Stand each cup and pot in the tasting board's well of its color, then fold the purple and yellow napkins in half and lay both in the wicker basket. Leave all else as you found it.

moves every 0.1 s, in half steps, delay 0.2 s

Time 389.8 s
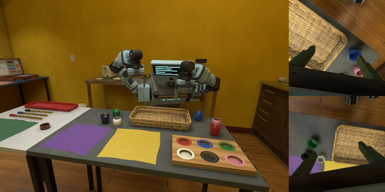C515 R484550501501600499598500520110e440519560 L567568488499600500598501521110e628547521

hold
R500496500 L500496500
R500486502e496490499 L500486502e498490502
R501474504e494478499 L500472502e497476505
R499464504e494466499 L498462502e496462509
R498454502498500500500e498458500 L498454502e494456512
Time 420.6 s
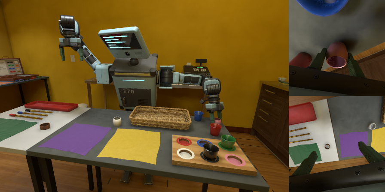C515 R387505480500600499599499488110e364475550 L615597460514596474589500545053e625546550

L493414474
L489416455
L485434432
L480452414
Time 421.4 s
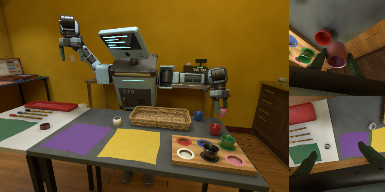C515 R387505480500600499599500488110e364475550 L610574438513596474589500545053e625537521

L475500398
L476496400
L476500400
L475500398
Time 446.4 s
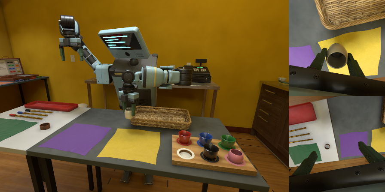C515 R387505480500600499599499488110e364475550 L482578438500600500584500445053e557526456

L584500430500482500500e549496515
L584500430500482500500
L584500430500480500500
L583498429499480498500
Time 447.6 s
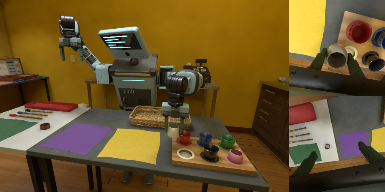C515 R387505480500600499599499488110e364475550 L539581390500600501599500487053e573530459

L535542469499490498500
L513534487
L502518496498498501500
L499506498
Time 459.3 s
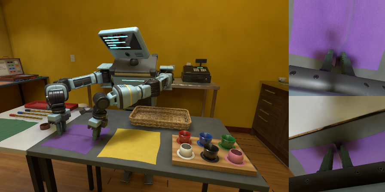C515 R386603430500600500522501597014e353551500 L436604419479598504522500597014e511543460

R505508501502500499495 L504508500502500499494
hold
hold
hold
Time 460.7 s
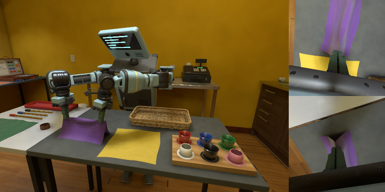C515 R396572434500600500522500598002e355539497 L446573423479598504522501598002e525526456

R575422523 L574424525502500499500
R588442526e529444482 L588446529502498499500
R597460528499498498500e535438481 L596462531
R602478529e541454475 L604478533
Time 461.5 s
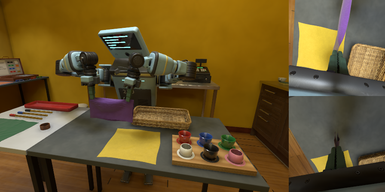C515 R436554447500600500520500598002e370517487 L486556437479598504520500598002e566517460

R608494531500498500500 L608496535e597506544
R607496529 L607496533502498499500e595504552
R607496529 L606498532
R608496531 L607498533
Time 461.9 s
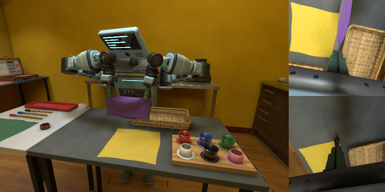C515 R459553453500600500519500598002e385513480 L509555444479598504519500598002e587518469

R608496531499498498500 L606496536
R604494537e588482486 L604496540500498500500
R599494547503498498500e585480493 L597496548503498498500
R584496568512498497500 L585496570512498497500
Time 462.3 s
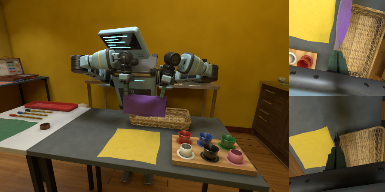C515 R482552461500600500518500598002e404510475 L532554452479598504518500598002e605523484

R568498589520498495500 L566498589520498495500
R546502606527500495500 L545502604529500494500
R529506613534500494500e518522491 L529506613535500493500e524508544
R520518614538500493500e505530490 L522518613538500493500
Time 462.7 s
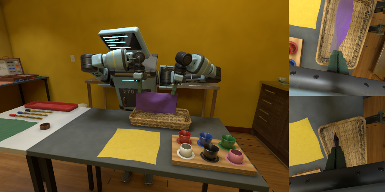C515 R495552481503599516517483597002e416510474 L545554472481596519517484597002e616527498

R518534606538500493500e510560482 L518532606536500494500
R514554581532500495500 L512552582534500494500
R509568549525500494500 L507566550527500495500
R500572512517500497500 L501572513517500497500
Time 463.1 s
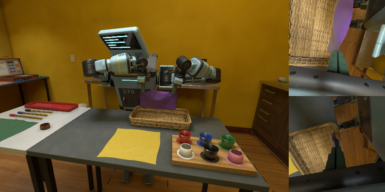C515 R498559500507592538516462591002e418521471 L548561491485590540515462591002e620531506

R495572484 L497570483508500498500
R493564462500500500500 L492562460500500500500
R489558448494500501500 L489558448494500501500
R488556442489500502500e486514499 L491556442489500502500
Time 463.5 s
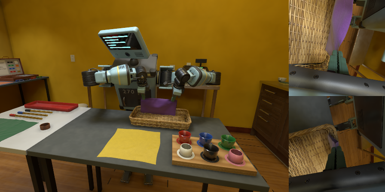C515 R498576497508589544515455588002e417533469 L547577488486587547515455588002e620535504

R488556442489500502500e493510500 L491554442489500502500
R489556443489500502500 L491554442488500503500
R489556443488500503500 L488556442488500503500
R489556443487500501500 L488556442489500502500e484504470
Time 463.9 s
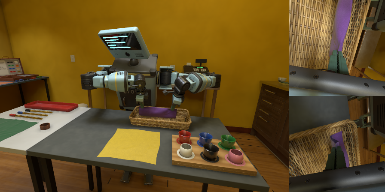C515 R496586486507592538516461591002e415536469 L546587477485590541516462591002e617537498

R490554445489500502500 L490552445489500502500
R492544456491500501500 L492540456491500501500
R495528473 L496528470493500500500
R496514486 L498514485
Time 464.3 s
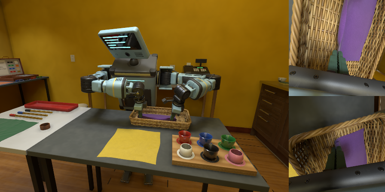C515 R494598474506595530516469594002e414541469 L543599465484593534516468593002e614539492

R500504496498500501500
hold
hold
R500500500500500500514 L500500500500500500514
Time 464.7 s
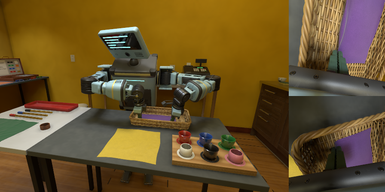C515 R494599473505595529516470594002e414541469 L543600464485593533516470594002e613539491

hold
hold
hold
R500498500 L500498500
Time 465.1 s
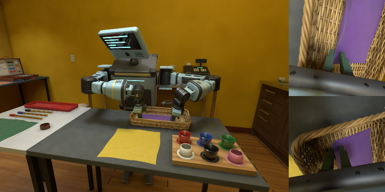C515 R494599473505595529516470594016e414541469 L543600464484593533516470594016e613539491

R498486497 L501488497
R497472490 L503472489
R495446480 L505446478498500501500
R492426467497500499500e494454501 L505426466497500499500
R482424450494500501500e490446503 L495424449493500497500
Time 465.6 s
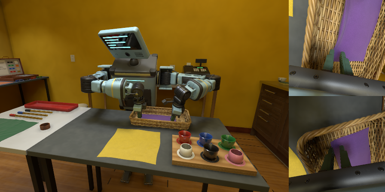C515 R493590470506595529516470594016e414538469 L544592460484593532516471594016e613538491

R468436435489500502500 L480436433488500496500
R455460418488500503500 L462462418486500492500
R445486409486500504524 L448486410486500492524e437480431
R440504405488498503500 L438502409484500493500e432484434
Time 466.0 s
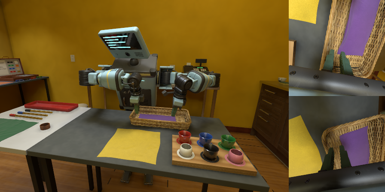C515 R485579455504598522516478596016e411529469 L538580445488596524515478596016e606533483

R438512406488498503500 L436510410484500493500e427490437
R439518408486500504500 L436516410484502493500e421494440
R442520409485500502500 L436522410484502493500
R442530409485500502500 L438534414484500493500
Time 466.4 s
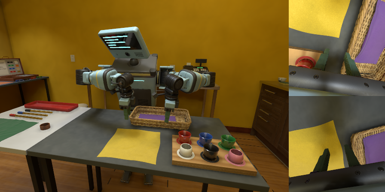C515 R472581434502599512516488598040e407529470 L525582426493599513515488598040e590530469

R444542415486500504500 L442546420484500493500
R456558431488498503500e499524498 L455560434484500493500
R467568450488498503500e497524499 L467570450485500495500
R483558473e497526502 L482560474491500496500
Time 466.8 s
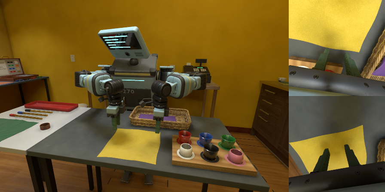C515 R462590419500600504516496599040e405533470 L514591411498600504515496599040e574533459

R494538490496500500500 L494540490495500499500
R501520497 L499522498
hold
hold
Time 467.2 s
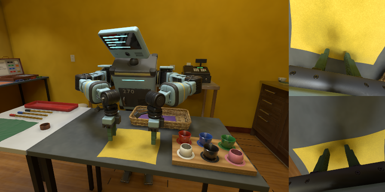C515 R460599415500600500515500599040e405538470 L512600408500600500515500599040e570537458

hold
R501502502 L502502499
R503506505 L501504497
R501514506 L501512497
R500522504 L501522497
R501522502 L499524498
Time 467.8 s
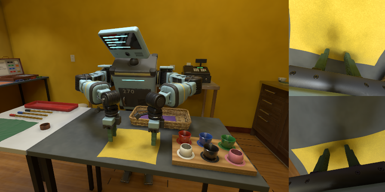C515 R460600416500600500516500599040e405539470 L512601407500600500515500599040e570538458

R500516500 L500516500
R500510500 L500510500
L500510500
hold
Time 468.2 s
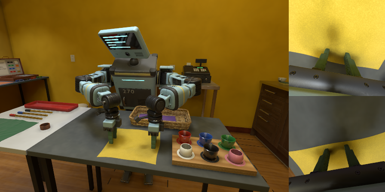C515 R460603416500600500516500599040e405540470 L512604407499600499515501599040e570539458

hold
R500508500
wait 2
R502508499500500500490 L502510499500500500490
R502508499500500500490 L503510501500500500490
R504508500500500500490 L504510500500500500490
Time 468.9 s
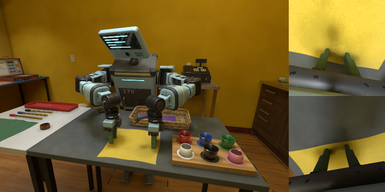C515 R460603416500600500516500599039e405540470 L512604407500600500515500599035e569539458

R503508498500500500490 L505510497500500500490
R503508498502500499490 L506510499500500500490
R503508498502500499490 L505510497500500500490
R505508497500500500490 L507510496500500500490
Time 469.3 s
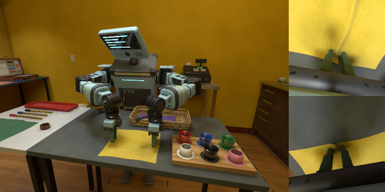C515 R461603416500600500516500599020e406540470 L512604407499600500515501599020e570539458

R504508500500500500494 L506510499500500500494
R504508500500500500495 L506510499500500500495
hold
R502508499502500499495
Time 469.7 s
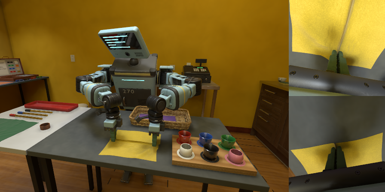C515 R461603416500600500516500599003e406540470 L513604407499600499515501599004e570539458

hold
hold
R503490501 L504490502
R505468504 L505468504
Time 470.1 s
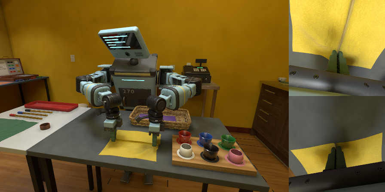C515 R461603416500600500516500599002e406540469 L513604407499600499515501599003e570539458

R505434509 L505434509500500500495
R507412515 L508412516
R510396517e499444503 L510396520
R514394519e503440505 L512394521501500502500
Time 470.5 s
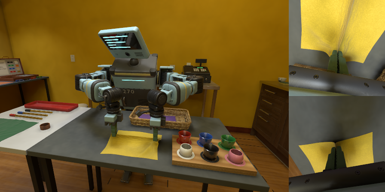C515 R463590418500600500516500599002e405534470 L514592409499600499515501599002e573534459

R518392526e507440508 L518394526501502506500e511472507
R526398536e510444508 L526398536502502508500e537454527
R537412550e512450509 L537414550502500508500
R546424561 L546422561501500509500
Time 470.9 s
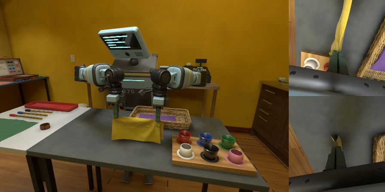C515 R467565425500600500516500599002e406522471 L519567416495600500516501599002e579525463

R557440571500502500500 L555442572502502508500
R565462580 L563462581502502508500
R568478585 L566480586502502508500
R568486585e533480504 L567488588502500508500
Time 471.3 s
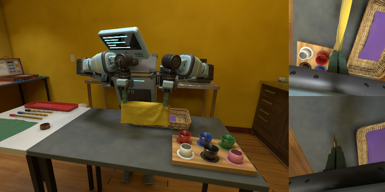C515 R478555439500600500516500599002e410514473 L529556430490599501516501599002e595521474

R566492589e538476505 L564494590503500510500
R562494594503500501500e536482506 L560494595505502509500
R554496601511502498500e533490504 L552498602513502506500
R545496608520502495500 L542498608524500504500
